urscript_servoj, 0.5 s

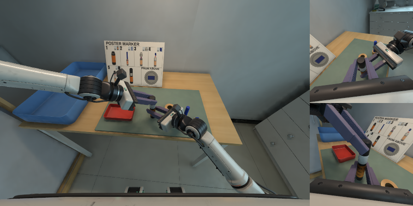R joints 7 19 -33 116 -151 43 -8, 496 19 830, 65 66 -38, 72 -70 0, 29. L joints 113 40 -132 116 -118 6 35, 488 13 913, 36 -72 -59, -90 -44 0, 29. Torso joints 311. Base. Head 0 49. Camera 148 0 1278, 66 0 -75, 0 -100 0
servoj([0.1227, 0.3278, -0.5723, 2.0172, -2.6345, 0.7452, -0.1458]) # right
rq_move(198) # right
servoj([1.9754, 0.7060, -2.3111, 2.0299, -2.0593, 0.1029, 0.6154]) # left
rq_move(196) # left
set_torso([0.311])
set_base([0.000, 0.000, 0.0000])
set_head([0.0008, 0.8514])

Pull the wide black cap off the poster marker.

servoj([0.1193, 0.3315, -0.5739, 2.0081, -2.6287, 0.7285, -0.1526]) # right
rq_move(255) # right
servoj([2.0802, 0.6680, -2.3807, 2.0403, -1.9860, 0.0582, 0.6170]) # left
rq_move(216) # left
set_base([0.000, 0.000, 0.0001])
